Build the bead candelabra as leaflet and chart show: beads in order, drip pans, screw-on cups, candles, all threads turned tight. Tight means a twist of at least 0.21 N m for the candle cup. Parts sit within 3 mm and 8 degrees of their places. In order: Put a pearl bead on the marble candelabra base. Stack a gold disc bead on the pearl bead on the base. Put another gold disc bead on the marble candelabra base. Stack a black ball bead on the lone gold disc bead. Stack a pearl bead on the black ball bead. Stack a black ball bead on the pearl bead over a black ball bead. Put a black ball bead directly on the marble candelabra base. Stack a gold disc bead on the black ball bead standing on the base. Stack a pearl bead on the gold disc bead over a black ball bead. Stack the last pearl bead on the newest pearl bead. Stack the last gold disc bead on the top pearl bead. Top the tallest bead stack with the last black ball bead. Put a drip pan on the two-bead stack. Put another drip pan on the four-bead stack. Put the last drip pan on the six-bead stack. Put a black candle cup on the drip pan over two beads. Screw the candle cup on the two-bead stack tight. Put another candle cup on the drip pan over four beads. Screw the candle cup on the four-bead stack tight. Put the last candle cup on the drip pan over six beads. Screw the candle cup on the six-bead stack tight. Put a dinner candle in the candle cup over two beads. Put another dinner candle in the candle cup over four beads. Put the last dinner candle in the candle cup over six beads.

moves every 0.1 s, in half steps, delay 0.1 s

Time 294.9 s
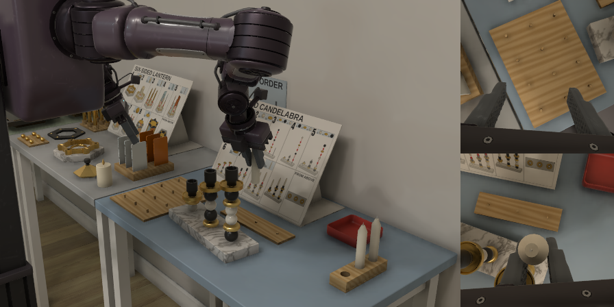C519 R515609569525588540584500446020e516522474 L433620642544590507516500401070e335526650

R422470565498494500500e524488608
R420482567500494500500e517488613 Le502504502
R420502567500492502500e507498616
R421518563500492502500e500510613
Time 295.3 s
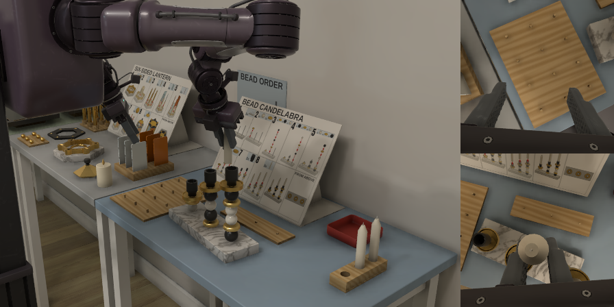C519 R498604584523589540587500451020e520520499 L433621641544590507516500401070e335527650

R427530560500492500500
R432548553500492500500
R445552541502492500500
R459550529502494500500
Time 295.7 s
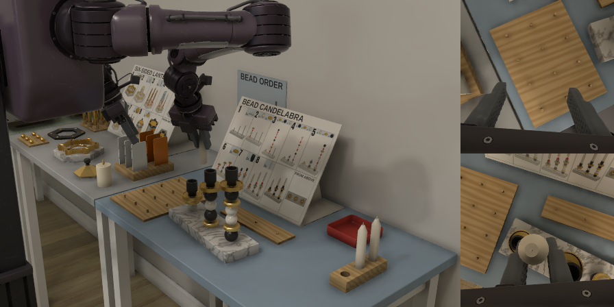C519 R482613598520589541590500456020e517527520 L433620642544590507516500401070e334527650

R474538517
R485526508500498502500e490512519
R492512503
hold
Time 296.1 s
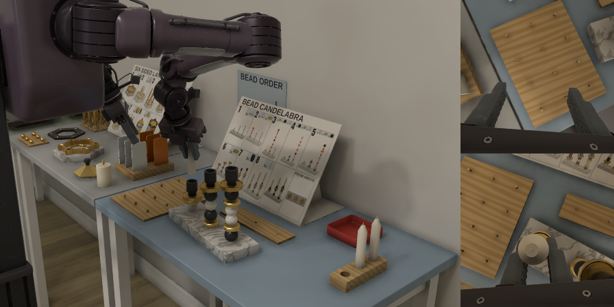C519 R477621602519589542591501458020e515530525 L433620642544590507516500401070e334527650

hold
hold
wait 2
R501500494
hold
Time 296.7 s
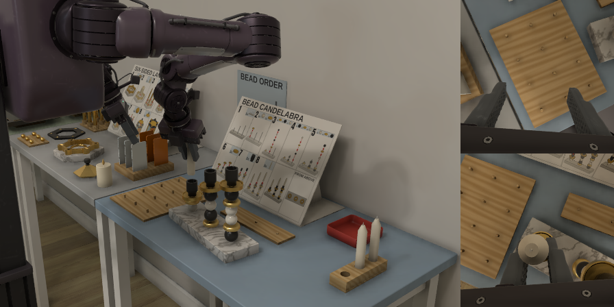C519 R477621602518589542591501459020e515530525 L433620642544590507516500401070e334527650

hold
R499498496
hold
R500500498
R500510498500500498500
R499522496
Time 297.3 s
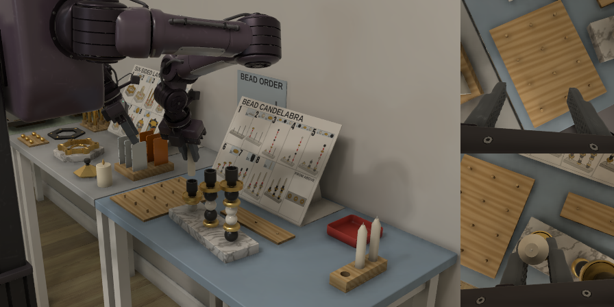C519 R477621602519589542591500458020e515531525 L433620642544590507516500401070e334527650

R499522496
R502518498
R499522496
R499524496
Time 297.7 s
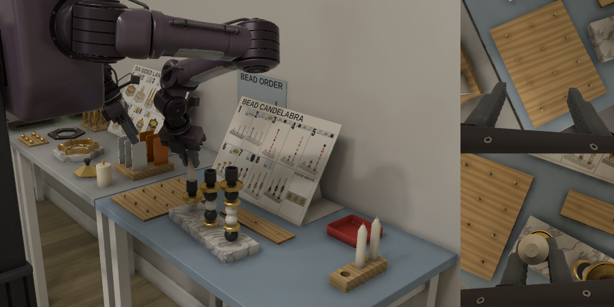C519 R477626602519589542591500458020e515534525 L433620642544590507516500401070e334527650

R500522498
R499518496
R499508496
hold
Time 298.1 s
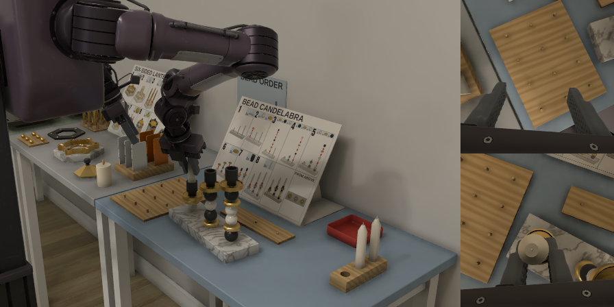C519 R477631602519589542591500459020e514536525 L433620642544590507516500401070e334527650

hold
R500498498500500500517
hold
hold
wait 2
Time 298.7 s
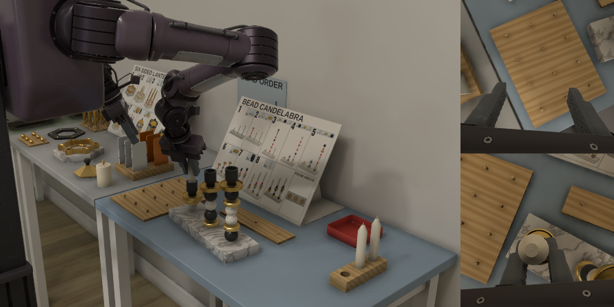C519 R477631602519589541591500459034e514536525 L433620642544590507516500401070e334527650

hold
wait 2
R490490473e503490494
R479482444500500500497e510488481
R481478418500502500500e513488462
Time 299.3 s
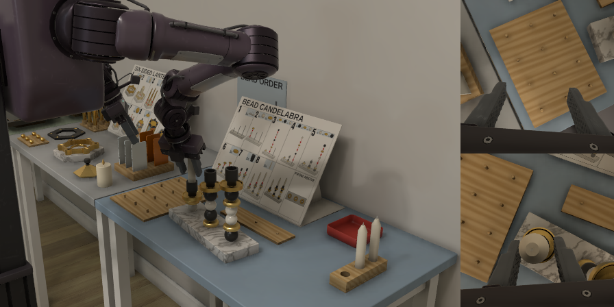C519 R476630598519589541591500459037e515535523 L433620642544590507516500401070e334526650

R489482401500506500500
R513492397500508500500
R538506400500512500500e517486401
R552514407500514500500e512490377
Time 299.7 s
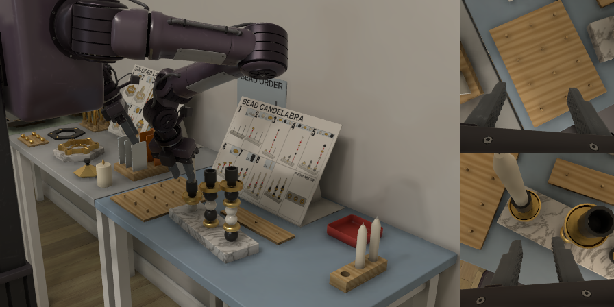C519 R476627577521589541589500454034e520532505 L433620642544590507516500401070e334527650

R559518412500514500500e494508347
R563522413500514500500e475512338
R570520414502516500500e456502350
R574520420502516500500e451494369
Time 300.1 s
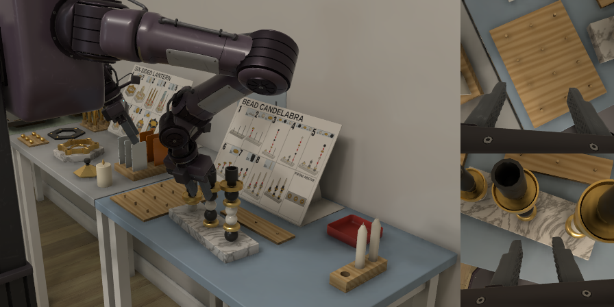C519 R489632558526589538583500444034e514533471 L433620642544590507516500401070e334526650

R579520427500514498500
R585520437500514498500
R592520444500516500500
R595518451500516500500
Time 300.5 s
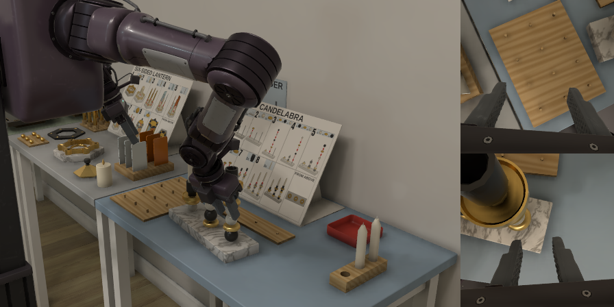C519 R510637541531589534575500434034e505530454 L433620641544590507516500401070e335527650

R597518457500516500500
R600516463502516500500
R601516471502516500500
R602516475500514498500
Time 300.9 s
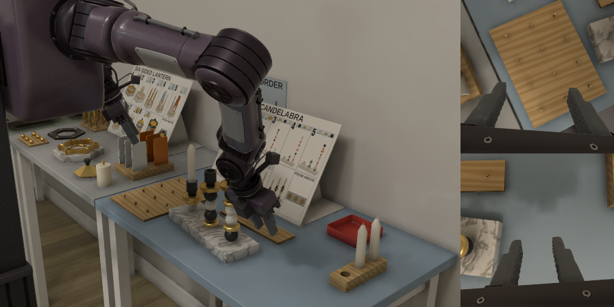C519 R530640533534589531567500426034e503529452 L433620641544590507516500401070e335527650

R602514475500514498500e517502524
R602514475500516500500e520502528
R600514477500514500500e520506530
R586512479500512500500e518510530
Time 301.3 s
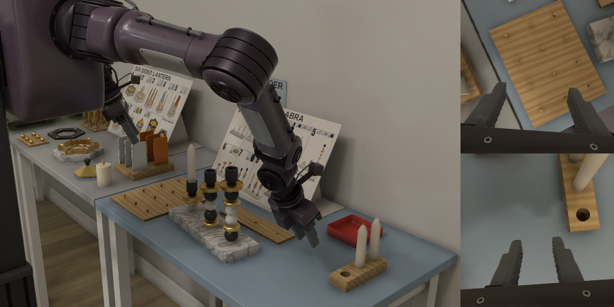C519 R553644527538589527558500419034e507530457 L433620641544590507516500401070e334527650

R570508481500512498500e516510528
R551506485500508498500e513508525
R533504492500504500500
R516500496
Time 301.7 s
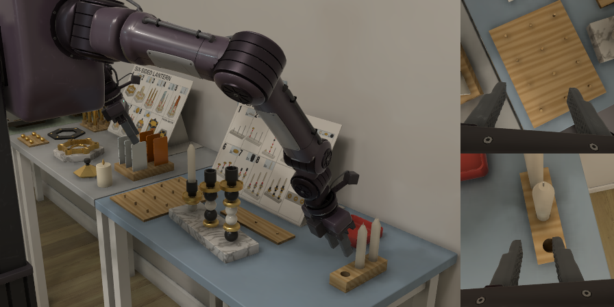C519 R568647524540588525553500415034e510532462 L433620641544590507516500401070e334526650

R502498498
hold
hold
hold
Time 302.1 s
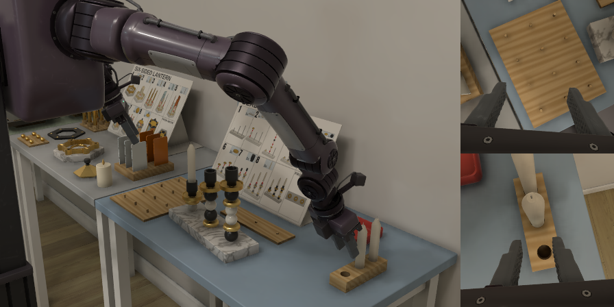C519 R569647523540589524552500415034e510532462 L433620641544590507516500401070e334526650

hold
R496498502
hold
hold
hold
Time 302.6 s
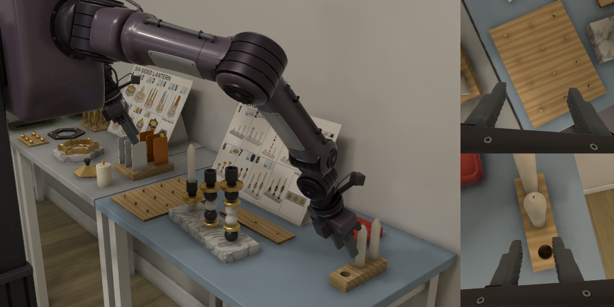C519 R569647524540589524552500415034e510532462 L433620641544590507516500401070e334526650

R511510507
R524520513500502498500
R530524516
R530522516
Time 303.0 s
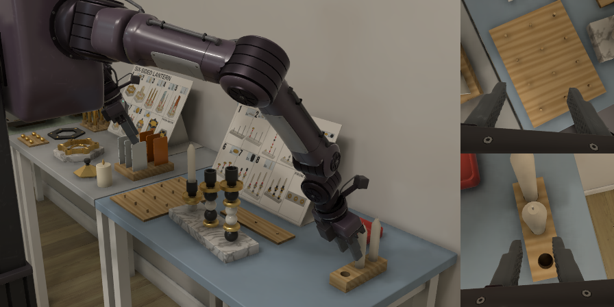C519 R574651526540588524552500414034e512535468 L433620641544590507516500401070e334526650

R522516513
R513510508502500500482
R506506503
R502502502
